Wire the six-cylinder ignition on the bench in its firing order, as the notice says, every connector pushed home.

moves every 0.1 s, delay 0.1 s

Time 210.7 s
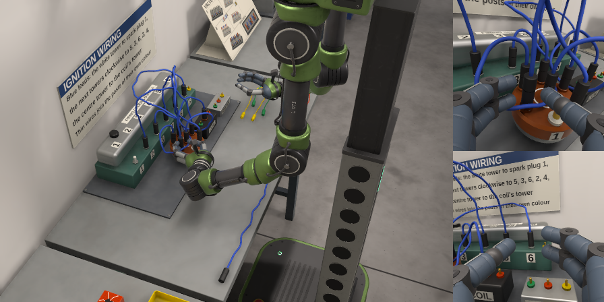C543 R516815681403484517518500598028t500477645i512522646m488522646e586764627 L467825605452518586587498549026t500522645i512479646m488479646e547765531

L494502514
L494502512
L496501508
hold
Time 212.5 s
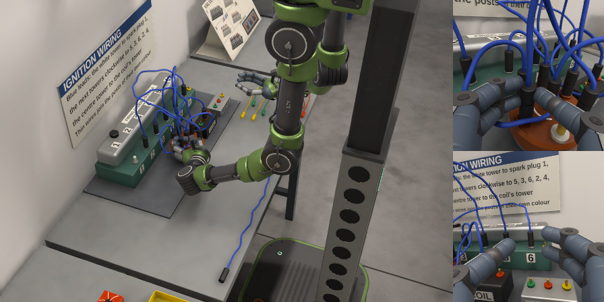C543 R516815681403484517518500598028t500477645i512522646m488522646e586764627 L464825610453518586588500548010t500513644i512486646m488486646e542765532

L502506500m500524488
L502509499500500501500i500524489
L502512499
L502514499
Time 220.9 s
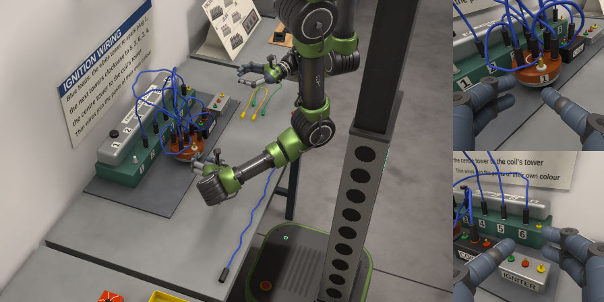C543 R517817692401513496494485599028t500477645i512522646m488522646e597764643 L483825583455534582589525538027t500523646i512478647m488478646e565764558

R493505482509488482500 L494510457476501503500
R494504481509488482500 L495509456477502503500
R495504480509488482500 L496508456477503503500
R496504479509488482500 L498506456477503502500
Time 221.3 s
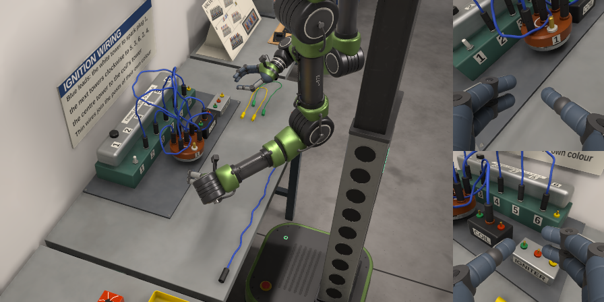C543 R514820686407534485477478595028t500477645i512522646m488522646e600763641 L481828569454553572588537529027t500523646i512478647m488478646e564764559

R498504477510488482500 L500504455477504502500
R500503475510488481500 L501501455477505502500
R502502473510488481500 L503499454477506501500
R504501471510489482500 L505497453477507501500
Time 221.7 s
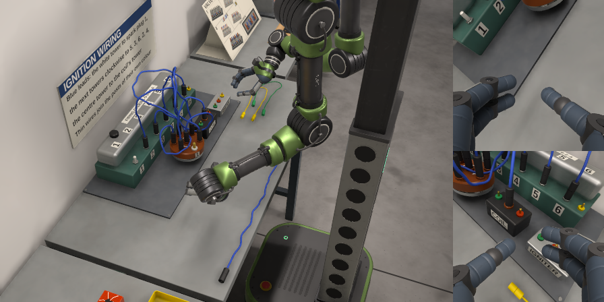C543 R514821678419554479460475588028t500477645i512522646m488522646e603763641 L480830554456568558588545514027t500523646i512478647m488478646e563764559

R507501469510489482500 L507495453477507499500
R510500467511490482500 L509493452477506498500
R514499465511490482500 L512493452477506497500
R517498463512490482500 L514493451477506496500
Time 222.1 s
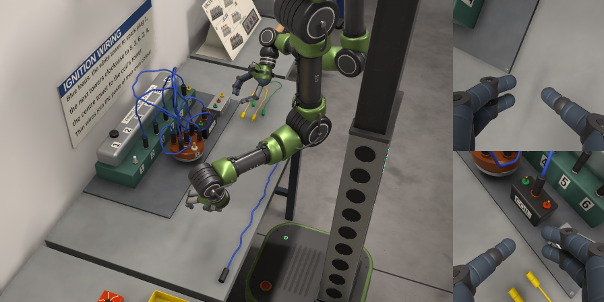C543 R516822668435572477445475579028t500477645i512522646m488522646e608762642 L483829538461581543589545496027t500523646i512478647m488478646e562764560

R521497462512490482500 L516495451478505494500
R524498461513490483500 L518497451478504493500
R527500461513491483500 L520501451478503492500
R530503461513491483500 L521506451478503491500
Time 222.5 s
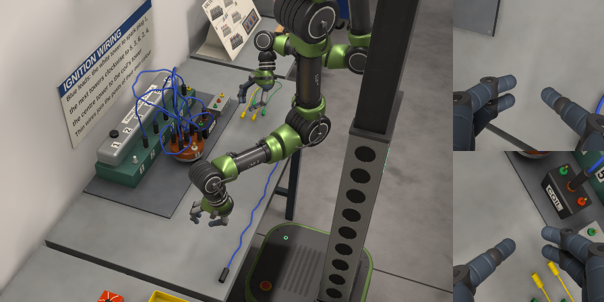C543 R523822656453586482432477569028t500477645i512522646m488522646e616761645 L488828522468592523591537480027t500523646i512478647m488478646e562764560

R532506461513490483500 L523513452478503490500
R533510462513490483500 L524519455479503489500
R534516464513490483500 L524525458480504489500
R534522466513490483500 L523529462482504489500
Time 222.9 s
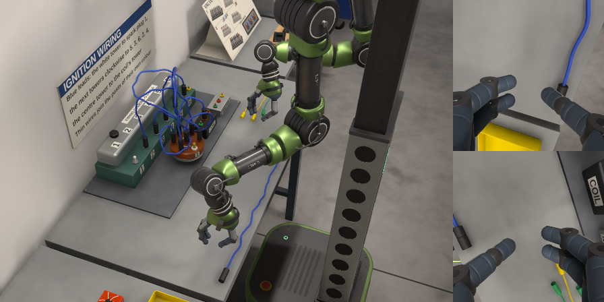C543 R533825643472596492421481558028t500477645i512522646m488522646e621760653 L495832506479598502593521470027t500523646i512478647m488478646e561764560

R534527468513490483500 L519527470485504491500
R533529469513489484500 L514521479489504493500
R532530472513489485500 L509513488
R530529475513490487500
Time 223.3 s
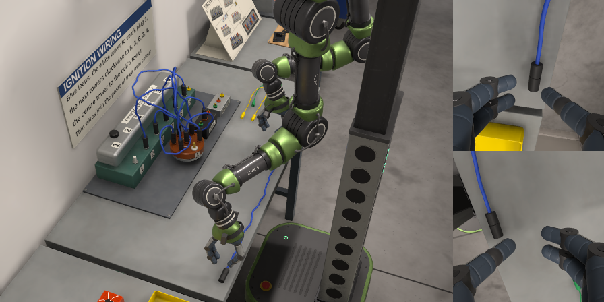C543 R544833633490599505412489546028t500477645i512522646m488522646e617761662 L501840496488598487593507464027t500523646i512478647m488478646e559764559

R525523480511492489500
R519517486508494492500
R512510492
R507505496502498498500
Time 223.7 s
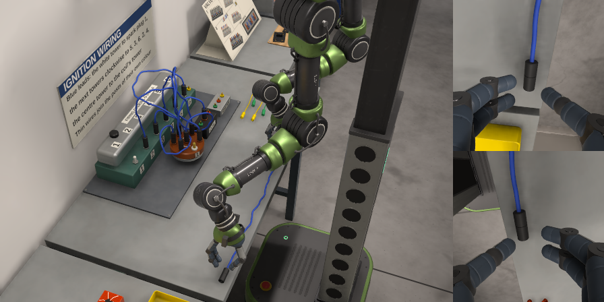C543 R552841627501599517407494537028t500477645i512522646m488522646e609763664 L502842495489598486593505463027t500523646i512478647m488478646e559764559

hold
hold
hold
hold
R499507498 L502507502
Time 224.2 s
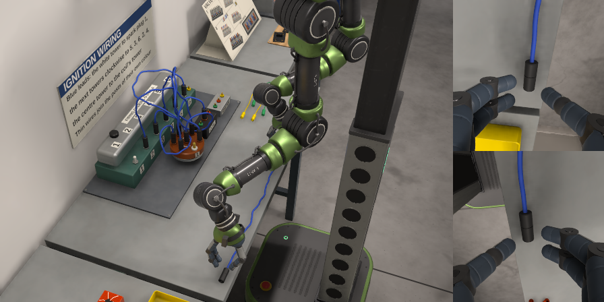C543 R553842626501598518407495536028t500477645i512522646m488522646e608763664 L502842495489598486593505463027t500523646i512478647m488478646e559764559

R498515495 L503515505
R497522494500499499500 L503522506
R498525494 L503525506499500500500
R499524497 L502524503
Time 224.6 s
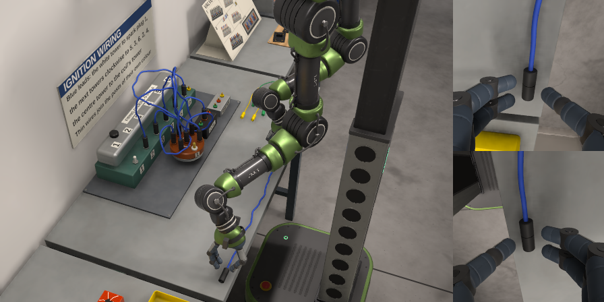C543 R553846625502598518407495536028t500477645i512522646m488522646e606763663 L503846497489598486593505463027t500523646i512478647m488478646e559764559

R500520499 L501520501
R501513501 L500513500500500500500
hold
hold
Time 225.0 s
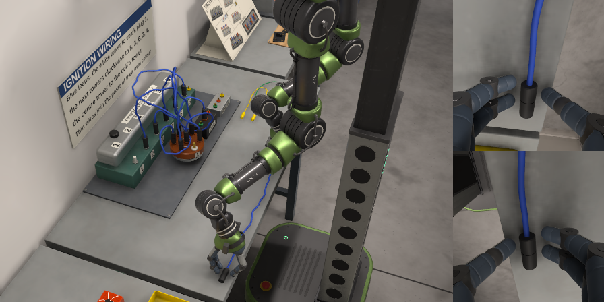C543 R552852625502598518407496535028t500477645i512522646m488522646e603764662 L503852497489598485593505463027t500523645i512478647m488478646e558764558

R501501500 Lt500501500
hold
R500501500t500499501i500500501
Rt500504500i500496500m500495500 Lt500496500i500505500m500505500
hold
Rt500504500i500496500 Li500505500m500505500
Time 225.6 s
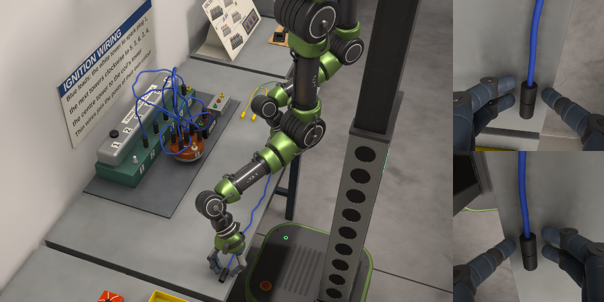C543 R552853625502598518407496535026t500478645i512522646m488521646e603764662 L503853497489598485593505463027t500522645i512479647m488479647e558764557

Rt500504500i500496500m500495500 Lt500496500i500505500m500505500
Rt500504500m500495500 Lt500496500i500505500m500505500
Rt500504500i500496500m500495500 Lt500496500i500505500m500505500
Rt500499500i500496500m500501500 Lt500501500i500505500m500501500
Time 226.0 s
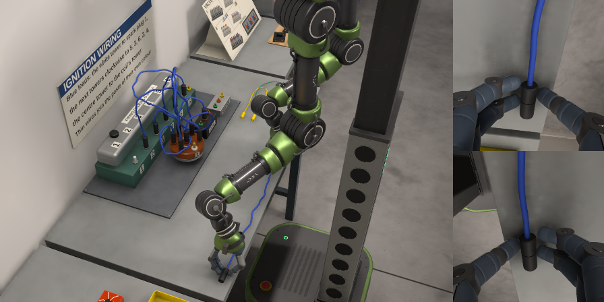C543 R552853624502598518407496535017t500483645i512518646m488515647e603764662 L502852497489598485593505463016t500517645i512484647m488485647e558764558

Ri500496500m500500499 Lt500499500i500501500m500501500
Ri500496500 Lt500488495i500509496m500510496
Lt500476489i500517493m500518492
Ri500496500 Lt500470483i500523489m500524488
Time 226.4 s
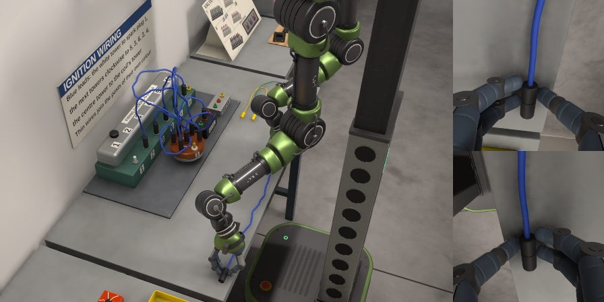C543 R552853624502598518407495535016t500482645i512515646m488515646e603764662 L502853497489598485593505463014t500516645i512485646m488486647e558764558

Ri500501500 Lm500524488
Rt500511496i500492497m500492497 Lt500473485
Rt500522489i500484493m500483493 Li500523489
Rt500528484i500477489m500478489
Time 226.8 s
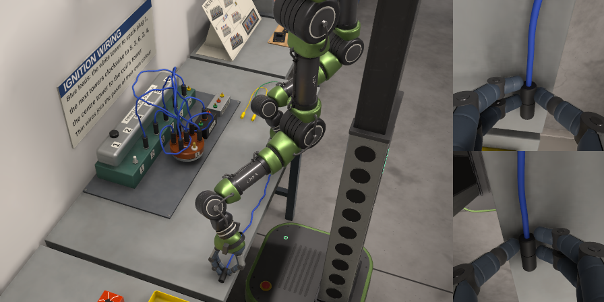C543 R552853624502598518407495535014t500483645i512514646m488514646e603764662 L502853497489598485593505463011t500514644i512486646m488487646e558764558

Rt500526486m500478490
Rt500524488
Rt500523488
R501496500i500477489 L502497501
R501489499 L502489502
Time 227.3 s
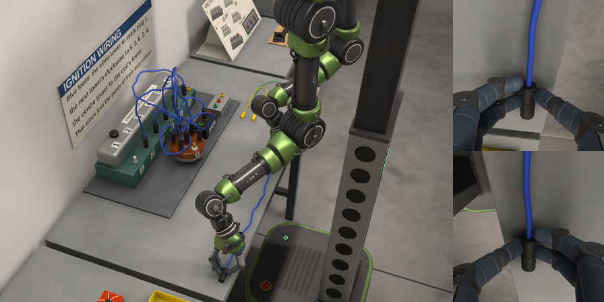C543 R552853624502598518407495535010t500487643i512513645m488513645e603764662 L502853497489598485593505463011t500514644i512486646m488487646e558764558

R499479498498501502500t500521490i500479491m500480491 L500478505501499501500t500476487i500521490m500523489
R495470498496503506500t500516493i500484493m500484493 L495467509504497504500t500481492i500517493m500518492
R492466498493505510500t500515494m500485493 L489460515508494507500t500482492
R489465498490507513500i500484493 L482457520512492510500
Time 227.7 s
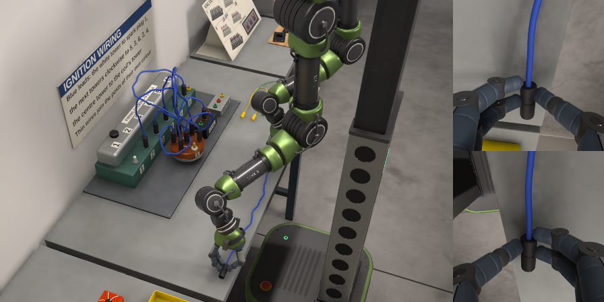C543 R551847624500599516407494536010t500486643i512513646m488513646e605764663 L502847498488598486593506464011t500514644i512486646m488487646e560764559

R487466498487508516500 L478458524515491512500
R486467498486509517500 L475460526517492514500t500478490i500519492m500520491
R485468499486509518500 L475465528518492514500t500476487i500521490m500522489
R484470499486510518500 L476470530519492514500t500473485i500523489m500525488
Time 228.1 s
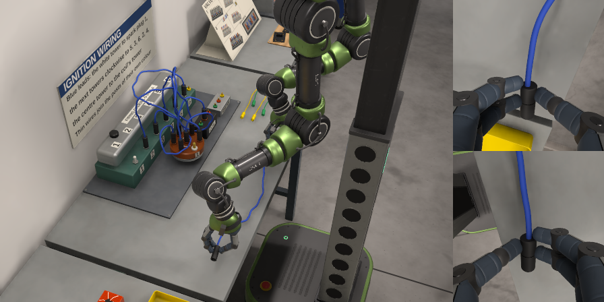C543 R547837623485599504412485545010t500485643i512513646m488513645e615761667 L495834506477597499594522475011t500514644i512486646m488487646e561764560

R483472499486509519500 L477476531519492513500
R482476499486509519500 L478482531520493513500
R481480498486509519500 L479488531520492512500t500474486
R480484497486510518500t500518492i500483492m500484493 L481493530521492511500
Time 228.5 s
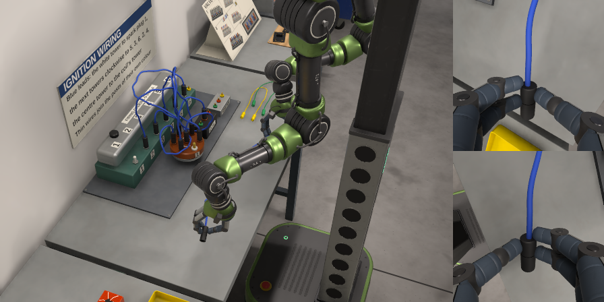C543 R541827622466594492421476557010t500485643i512513646m488513645e625758669 L487825516462591516591540490011t500514644i512486646m488487646e561764560

R480488497486510518500t500516493i500484493m500485494 L482496530521491509500
R478492497486510519500 L483499529521490508500
R478495496486509519500 L485500528521490507500t500479489i500519491m500520490
R478498496487510519500 L486501528521490507500t500482492i500517493m500518492
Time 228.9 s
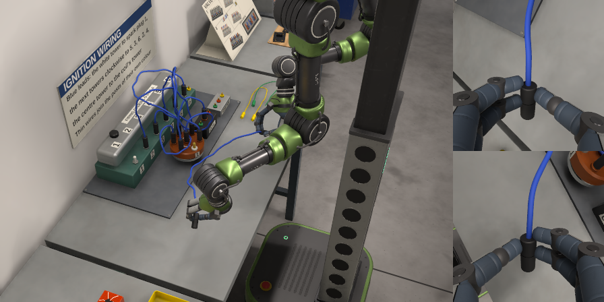C543 R534823621447583483434472569010t500485643i512513646m488513645e633755668 L481824526450581531586550509011t500514644i512486646m488487646e561764560

R478499496487510519500t500519492i500482492m500483492 L488500527522490506500
R478501495487510519500t500517492i500483492 L489499527522491505500
R477501495487510519500t500520490i500481491m500482491 L490497527523491505500
R476500495487511519500t500519491m500482492 L490496527523492505500
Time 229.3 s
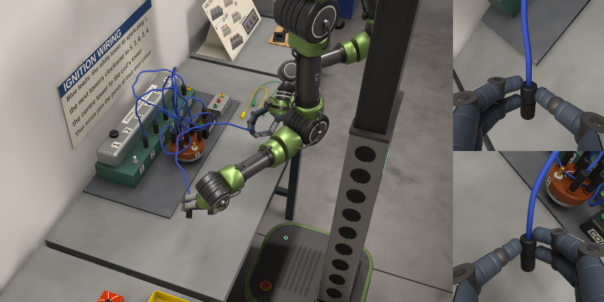C543 R526822619429567478448471580010t500485643i512513646m488513645e636753667 L476824535441568543581551531011t500514644i512486646m488487646e560764561

R475498496487511518500t500520491 L491495527523493504500
R474496496488512518500t500517493i500483493m500484493 L492494527523494504500
R471493496488512518500t500516493i500484493m500485493 L492494527523494504500
R467490495488513518500 L493493527524494504500
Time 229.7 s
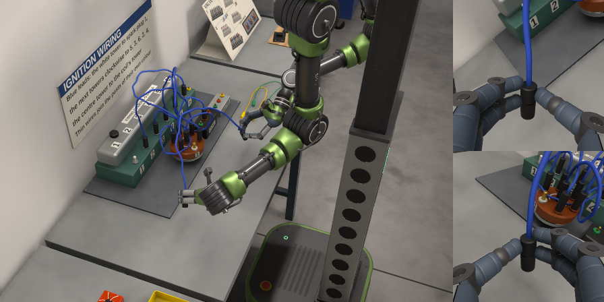C543 R517821617414547479464474590010t500485643i512513646m488513645e634754668 L472822544434553553575544549011t500514644i512486646m488487646e560764560

R464487494489513517500 L493493526524494504500
R461485493489513516500 L494493525524494503500
R464486493491512513500 L495494522523494503500
R470488493493510510500 L496495520522493502500
